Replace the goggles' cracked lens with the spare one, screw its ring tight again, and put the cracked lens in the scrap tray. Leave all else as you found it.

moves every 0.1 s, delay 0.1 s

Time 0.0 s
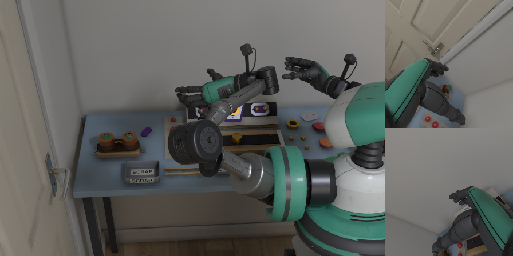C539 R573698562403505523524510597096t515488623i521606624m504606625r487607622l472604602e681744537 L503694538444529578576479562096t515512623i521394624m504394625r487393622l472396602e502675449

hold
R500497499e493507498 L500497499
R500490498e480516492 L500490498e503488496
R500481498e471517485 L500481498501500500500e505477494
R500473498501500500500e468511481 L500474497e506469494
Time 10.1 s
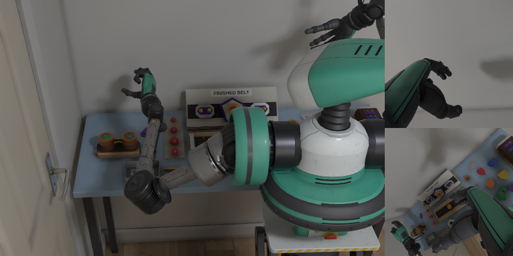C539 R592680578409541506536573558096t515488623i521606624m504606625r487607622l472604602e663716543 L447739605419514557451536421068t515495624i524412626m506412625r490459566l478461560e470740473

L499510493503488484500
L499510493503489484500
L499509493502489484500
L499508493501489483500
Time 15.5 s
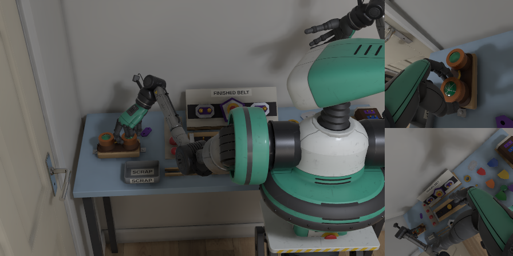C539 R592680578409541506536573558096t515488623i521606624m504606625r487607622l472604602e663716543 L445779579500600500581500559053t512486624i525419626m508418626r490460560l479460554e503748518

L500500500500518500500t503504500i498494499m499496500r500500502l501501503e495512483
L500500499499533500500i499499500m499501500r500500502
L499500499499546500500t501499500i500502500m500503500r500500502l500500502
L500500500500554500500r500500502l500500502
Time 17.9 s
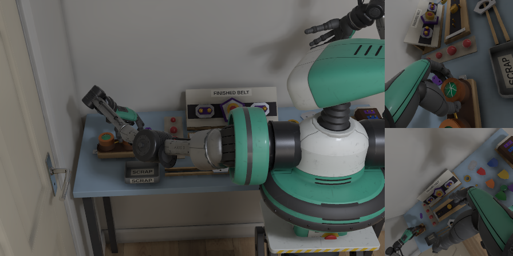C539 R592680578409541506536573558096t515488623i521606624m504606625r487607622l472604602e663716543 L445779579500600500411500455048t516486625i524424625m506424625r490460563l479461557e473729508

L501499500500494500500t500475495i498514498m500511498r500500497l500500498
L501500499500486500500t500479496i499511498m500509498r500500497l500500498
L500500499500473500500t501482498i499509499m500507499l500500498
L500500499501461500500t501485498i499507499m500505499r500499498l500499498
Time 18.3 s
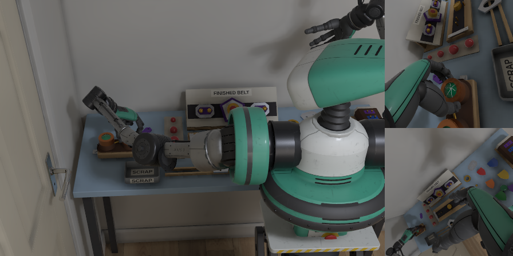C539 R592680578409541506536573558096t515488623i521606624m504606625r487607622l472604602e663716543 L445779579500600500417500444048t514487624i524425625m506424625r490460559l479461554e473734501

L500500499501450500500t502487498i499506499m500504499e506535451
L500500499501443500500t502488499i499505499m500504499r499499498l500499499
L501499499501439500500t503488499i499506499r499499499l500499499e517531462
L501499500500439500500t504485499i499508499m500507499
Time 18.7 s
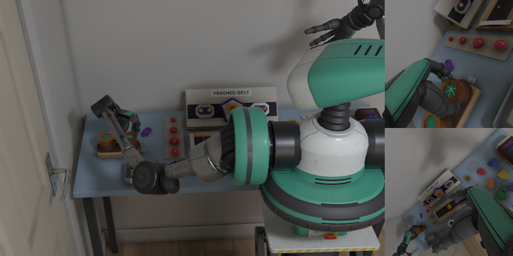C539 R592680578409541506536573558096t515488623i521606624m504606625r487607622l472604602e663716543 L445779579500600500463500407049t514487624i524424625m506423625r490459557l479460552e474744487

L501499500501439500500t504483498i499510499m500508498r500498499l500499499
L501499500501439500500t504484498m500509498e525522503
L501499501500439501500
L501499501500439500500t503486498i498510498
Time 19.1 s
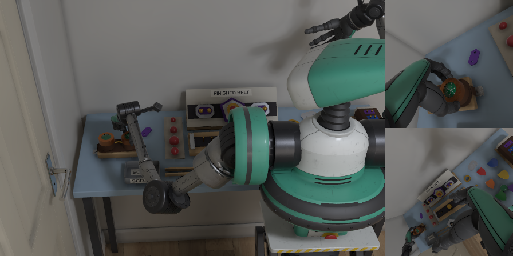C539 R592680578409541506536573558096t515488623i521606624m504606625r487607622l472604602e663716543 L445779579501600500544500410048t515486624i524423626m506422625r490457556l478458551e482753480

L501499501500439501500t503487498m500508498
L501498501500439500500t503488498i499509498
L501498501499439500500
L502498501499440500500t502485498i499510498
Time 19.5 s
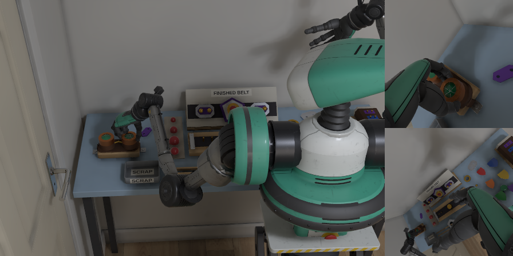C539 R592680578409541506537573558096t515488623i521606624m504606625r487607622l472604602e663716543 L445779579501600501596499472049t516486624i524423625m506422625r490457556l478458551e493757494

L502497501499444501500t502483498m500508499
L502497501499451501500t502487499i499508499m500506499
L502497501499464500500t501496500i500503500m500502500
L502497501499478500500t500501500i500499500m500500499
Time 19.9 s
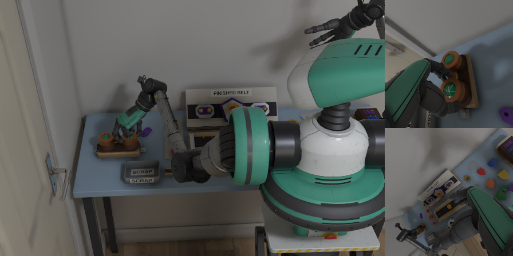C539 R592680578409541506537573558096t515488623i521606624m504606625r487607622l472604602e663716543 L445779579500600501588500547048t516486624i524423625m506422625r490457556l478458551e500750513

L501498501499495500500t500502500m500499500
L501498500499509500500t500503500i500499500
L501498500500526500500t501503500i500499500m500499500e493517476
L501499500500540500500t500506500i500494500m500495500r500501501l500501501
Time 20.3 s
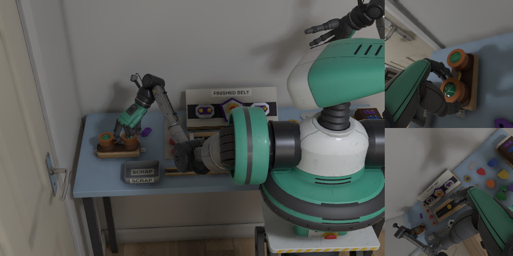C539 R592680578409541506536573558096t515488623i521606624m504606625r487607622l472604602e663716543 L445779579500600500582500558053t515488624i524421625m506420626r490457556l478458551e500747517

L501501500499551500500t500504500i499493500m500494500r500501502
L501500500499557500500t499502500i499496500r500502506l500501504
L501500499500560500500m500499500r500501504e479511447
L500500499500560500500r500503504l501501506
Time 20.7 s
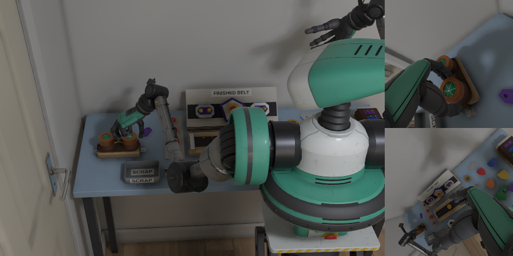C539 R592680578409541506536573558096t515488623i521606624m504606625r487607622l472604602e663716543 L445779579500600499600500497064t516492624i524414626m506414626r490459559l478459552e496756501

L500500499500560500500r500502503
L500500499500560500500r500501503l501501504
L499500499500561499500
L498500499500561499500r500499501
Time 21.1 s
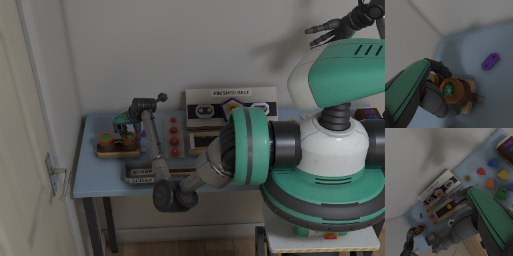C539 R592680578409541506536573558096t515488623i521606624m504606625r487607622l472604602e663716543 L446779579500600499565500424064t515492624i523414626m506414626r490461564l479461558e486755484

L498500499500560499500r500499501
L498500499500560499500r500499501e479476514
L498500499500560499500
L498499499500560498500t500497500i500502500m500503500r500500501
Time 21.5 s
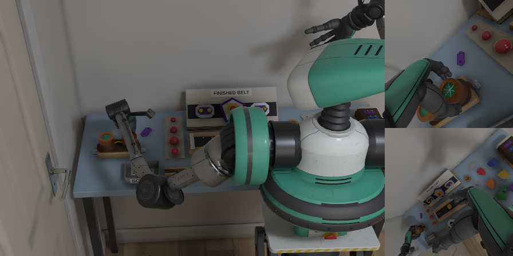C539 R592680578409541506536573558096t515488623i521606624m504606625r487607622l472604602e663716543 L446779578499600499487499401063t515492624i523414626m506414626r490460565l479461560e476746482

L498499499500555499500t500495500i500505500m500505500
L498499499500548499500t500495500m500505500
L499499499500535499500t500495500i500505500m500505500
L500498499500522499500t500496500i500505500m500505500
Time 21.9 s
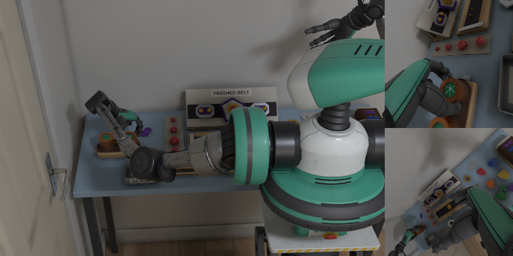C539 R592680578409541506537573558096t515488623i521606624m504606625r487607622l472604602e663716543 L445779578500600500422500437055t515488624i523418626m506418626r490460566l479461560e472734499

L500499499500505500500t500496500m500501500
L500499500500491501500t500489499i500504500m500506499r500499499l500500499
L500500500500474501500t501476496i499509499m500511497r500500497l500500497
L501500500500460500500t502468492i498515497m499517495l501500497
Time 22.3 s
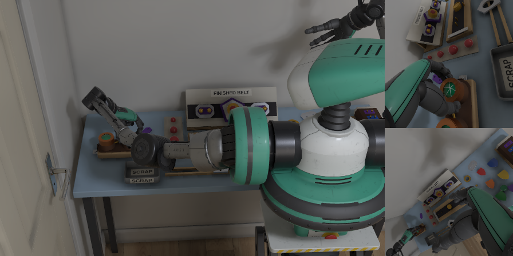C539 R592680578409541506536573558096t515488623i521606624m504606625r487607622l472604602e663716543 L445779578500600500417500444049t515486624i524422626m506421626r490460565l479461559e472733500

L501500500501449500500t502471493i499513497m499515495r500500497e504532451
L501499501501443500500t502473494i499514498m500515496r500500497l501499497
L500499501501440500500t502477495i499512498m500513497r500500497
L501499501501439500500t502480497i499510499m500511498r500500497l500500498e517525474
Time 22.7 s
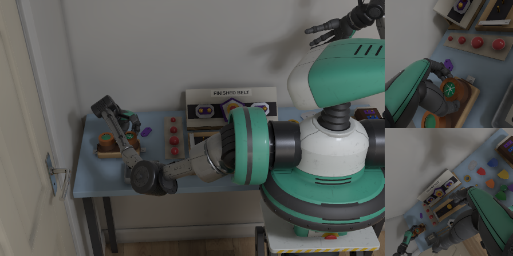C539 R592680578409541506536573558096t515488623i521606624m504606625r487607622l472604602e663716543 L445779578500600499463499407047t515484624i524423625m506422625r490460562l479461556e473742486

L501499501501439500500t501484498i499508499m500510498r500500497l500500498
L501499502501439500500t501487498i499507499m500509498l500500498
L500499502501439500500t501489498i499506499m500508498r500499498l500499498
L500498501501439500500t502490499m500507499
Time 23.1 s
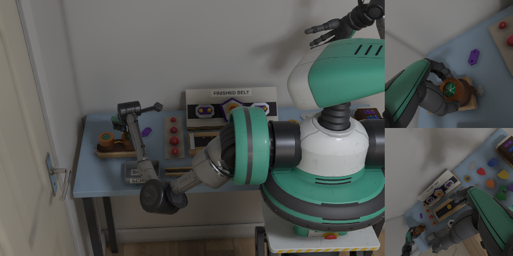C539 R592680578409541506536573558096t515488623i521606624m504606625r487607622l472604602e663716543 L445779579500600499544499410048t515485624i524422625m507421626r491460558l479460553e480751479

L500498501501439500500t502488498m499508498l500499499
L500498501500439500500t502483498i498508499m499510498r499499499l500499499
L501498500500439500500t501482498
L501497500499440500500i499508499r499499499
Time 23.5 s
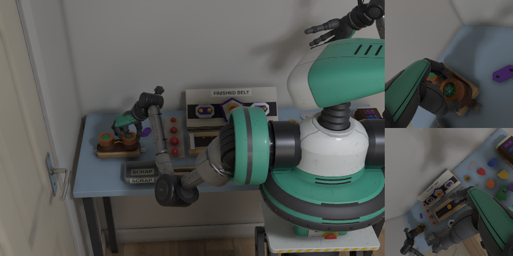C539 R592680578409541506537573558096t515488623i521606624m504606625r487607622l472604602e663716543 L445779579501600501596500472049t516486624i524423625m506422626r490459557l479459551e490756492

L501497500499444500500r500498499
L501497500499451500500t501487498i499506499m500507498r500499500
L501497500499464500500t500496500i500502500m500503500
L501497500499478500500t500501500i500499500m500499500r500501500
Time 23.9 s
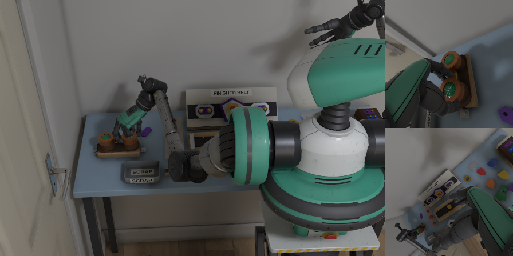C539 R592680578409541506537573558096t515488623i521606624m504606625r487607622l472604602e663716543 L445779579500600501588500547048t516485625i524422625m506421626r490457556l478459551e497750513

L501498500500495500500t500501500i500499500m500499500r500501500
L501499499500510500500t500502500i499498500m500499500
L501500499500527500500t500503500i499498500m500498500
L501500500500540500500t500505500i500495500m500495500r500500502l500501501e487521462
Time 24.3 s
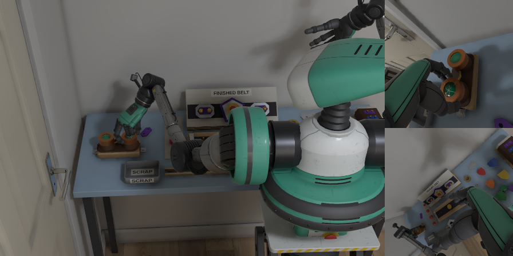C539 R592680578409541506536573558096t515488623i521606624m504606625r487607622l472604602e663716543 L445779579500600500582500558053t516487625i524420626m506419626r490458556l478459551e498747516

L501500500499550500500t500505500m500495499
L500500500499557500500m500497499r500501506l500502505
L500500499500560500500t500501500r500501504l500501504
L500500499500561500500
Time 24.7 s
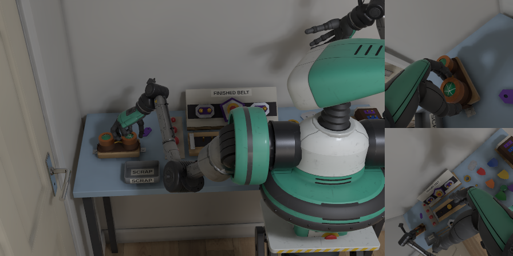C539 R592680578409541506536573558096t515488623i521606624m504606625r487607622l472604602e663716543 L445779579500600499600500497063t515492625i524415626m506414625r490459559l478460553e492755500

L500500499500560500500m500501500r500500502l501500502
L500500499500561500500
L500500499500561499500r500500502
L499499499500560499500r500500502l500500502
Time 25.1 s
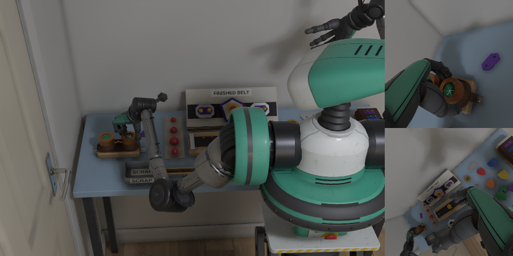C539 R592680578409541506536573558096t515488623i521606624m504606625r487607622l472604602e663716543 L446779579499600499565499424063t515492625i524415626m506414625r490460563l479461557e484754482

L498499499501560499500r500500502
L498499499501560499500r500500502l500500502
L498500499500561498500
L498499499500560499500t500498500i500502500m500503500
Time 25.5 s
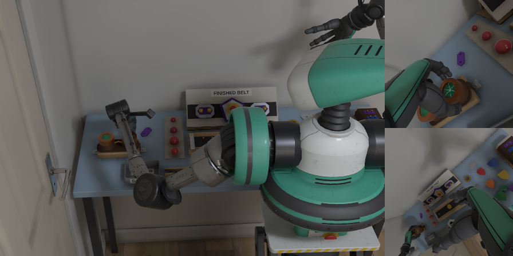C539 R592680578409541506536573558096t515488623i521606624m504606625r487607622l472604602e663716543 L446779578499600499487499401062t515492625i524415626m506415625r490460565l478461559e474745481

L498498499500555499500t500493500i500504500m500505500
L499498499500548499500t500491500i500504500m500505500
L499498499500535499500t499496500i500505500m500505500
L500498500500523499500t499501500i500505500m500505500
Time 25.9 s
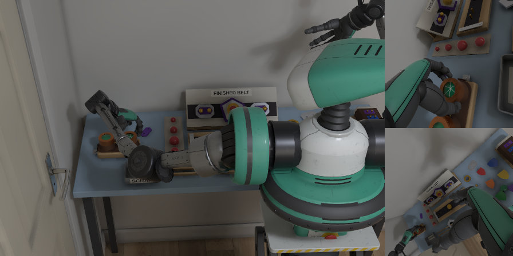C539 R592680578409541506537573558096t515488623i521606624m504606625r487607622l472604602e663716543 L445779578499600500422499437053t516486625i524418626m506419625r490460566l479461559e471733498

L500499500500511500500t499496499i500502499m500502499
Lt500482497i499506499m500507498r500500498l500500498
Lt502469493i499512498m500512496r500500497l501500497
Lt502467492i499514498m500515496
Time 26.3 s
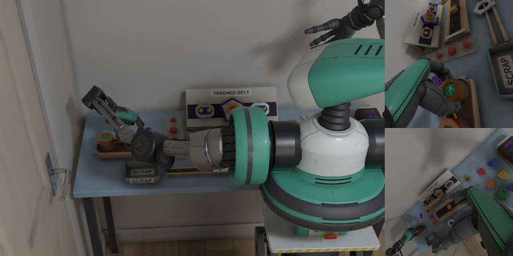C539 R592680578409541506536573558096t515488623i521606624m504606625r487607622l472604602e663716543 L445779578500600500411500455049t516485624i523421625m506421625r490460565l478461558e472728506

Lt502469492i499516498m500517496r500500497l501499497
Lt501472493i499514498m500516496r500500497
Lt501476495i499512498m500513497r500500497l500500498
Lt500480496i499509499m500511498r500500497l500500498
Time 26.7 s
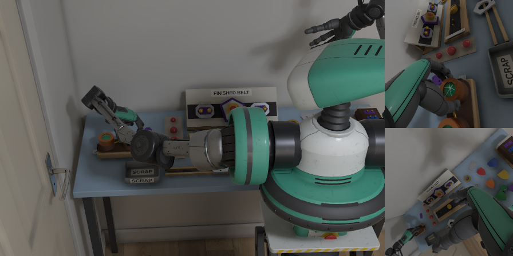C539 R592680578409541506536573558096t515488623i521606624m504606625r487607622l472604602e663716543 L445779578500600500411500454047t516484624i524422625m506421625r490460562l479460555e472728505

Lt500484497i499507499m500509498l500500498
Lt500487498i499506500m500508499r500499497l500499498
Lt499488499i499505500m500507499l500499498
hold
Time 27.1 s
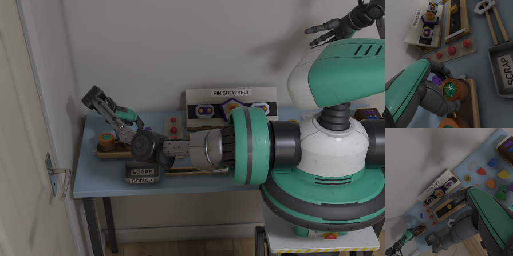C539 R592680578409541506536573558096t515488623i521606624m504606625r487607622l472604602e663716543 L445779578500600500411500454049t516485624i524422625m506421625r490459558l479460553e472728505

Lt500487498r499499499l500499499
L500499500500497500500t500486498i499506499
L500499500500491500500t500485498m500508498r499499499
L501499501500480500500t500484498r500499499
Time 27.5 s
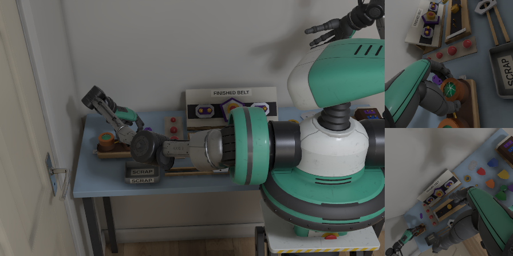C539 R592680578409541506536573558096t515488623i521606624m504606625r487607622l472604602e663716543 L445779578500600500412500452049t516485625i524422626m506421626r490458557l478458551e472729505

L501499501500467500500
L501499501500455500500t500483497i499507499m500508498e500528453
L501499501501446500500
L501499501501441500500
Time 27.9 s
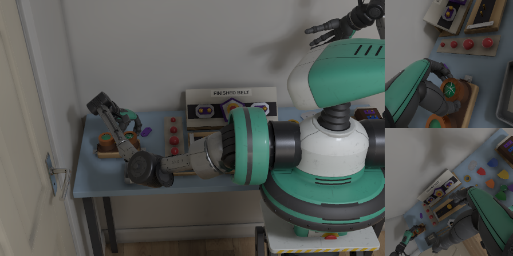C539 R592680578409541506536573558096t515488623i521606624m504606625r487607622l472604602e663716543 L445779578500600499445500416049t516485625i524422625m506421625r490458556l478458551e470736492

L501499501501440500500t500484497i499506499r500499500e512523466
L501499502501439500500
L501498502501439500500
L501498502501439500500t501482497i499507499m500509498
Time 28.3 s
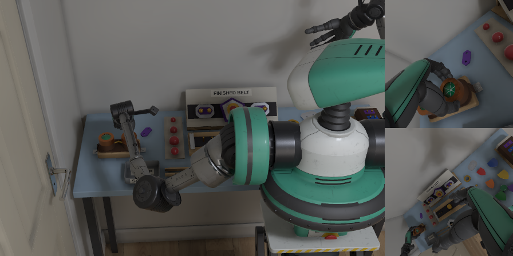C539 R592680578409541506536573558096t515488623i521606624m504606625r487607622l472604602e663716543 L445779578500600500525500403049t515485624i524422625m506421625r490457556l478458551e475746478

L500498502500439500500t502481497i499508499m500510498
L500498501500439500500
L500497501500439500500
L500497501500439500500
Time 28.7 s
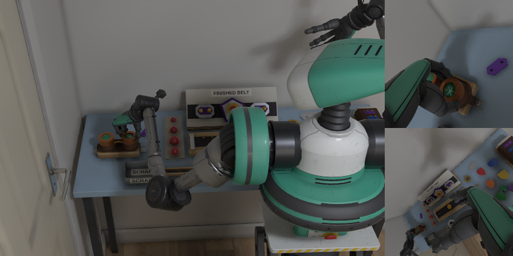C539 R592680578409541506537573558096t515488623i521606624m504606625r487607622l472604602e663716543 L445779579501600501588500453048t516485624i524422625m506421625r490457556l478458551e483753484

L500497501499439500500
L501497500499442500500t501482497i499507499m500509498
L501497500499447500500
L501497500499457500500t501491499i500504500m500505499
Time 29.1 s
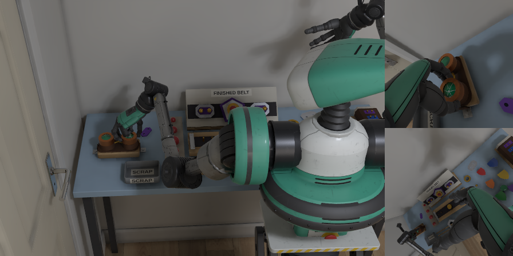C539 R592680578409541506537573558096t515488623i521606624m504606625r487607622l472604602e663716543 L445779579500600501595499532048t516485624i524422625m506421626r490457556l478458551e492752505

L502497500499471500500t501500500i500501500m500501500
Lt500501500i500499500m500499500
L502497500500502500500t500502500i500499500m500499500
L501499500500518500500t500502500i499498500m500499500
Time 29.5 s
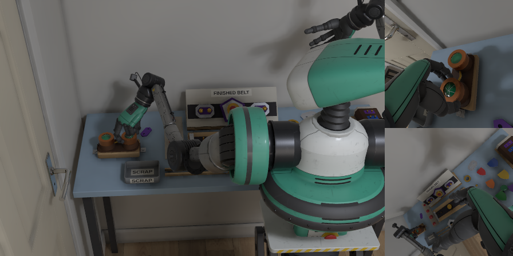C539 R592680578409541506536573558096t515488623i521606624m504606625r487607622l472604602e663716543 L445778579500600500580500560052t516486624i524420626m506419626r490457556l478458551e496746516

L501500500499533500500t500503500i499498500m500498500
L501500500499546500500t500506500i500495500m500495499r500502503l500501503
L501500499499554500500t499505500i500495500m500495499r500501503e479516448
L500500499500559500500t499503500i500497500m500498500r500502507l501502506
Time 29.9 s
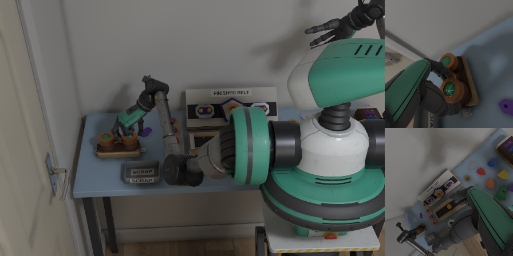C539 R592680578409541506536573558096t515488623i521606624m504606625r487607622l472604602e663716543 L445778579500600500598500518060t516491624i524416626m506415625r490458558l478459553e493751507

L500500499500560500500r500501505l500501503
L501500499500561499500m500501500r500500503l500500503
L501500499500561500500r500500502l500500502
L500500499500561500500r500500502
